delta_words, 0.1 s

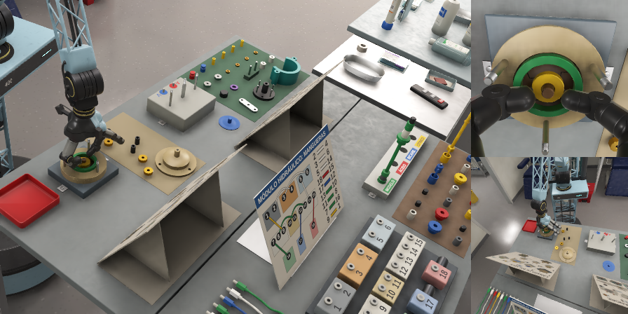R -250 1173 1200, 0 100 0, 56 0 83, 26, tips 0 -27 158, 30 125 157, 0 22 160, -30 125 157. Base. Camera 1239, 12 67 74, 98 -18 0

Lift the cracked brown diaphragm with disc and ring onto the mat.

R left 1 down 8 tipaway 0 close 7t500503500i500500500m500495500r500500500 B500500500
